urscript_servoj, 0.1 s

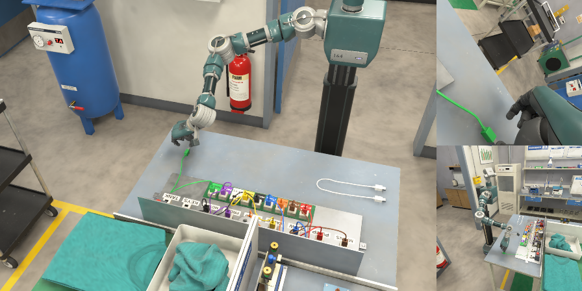R joints 48 67 -65 78 40 -89 90, 460 -557 868, -28 -5 -96, 17 -99 0, 22, tips 15 21 124, 15 73 126, 7 44 74, -10 40 66, -22 39 60. Torso joints 751. Base. Camera 1565 33 2003, -68 -27 -68, -32 94 -5
servoj([0.8417, 1.1724, -1.1327, 1.3606, 0.7047, -1.5599, 1.5647])
rq_move(196)
set_thumb([0.015, 0.021, 0.124])
set_index([0.015, 0.073, 0.126])
set_middle([0.007, 0.044, 0.074])
set_ring([-0.010, 0.040, 0.066])
set_little([-0.022, 0.039, 0.060])
set_torso([0.751])
set_base([0.000, 0.000, 0.0000])

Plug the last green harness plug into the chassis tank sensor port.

servoj([0.8317, 1.1482, -1.1074, 1.3015, 0.7316, -1.5735, 1.7082])
set_middle([0.006, 0.044, 0.074])
set_little([-0.021, 0.040, 0.059])
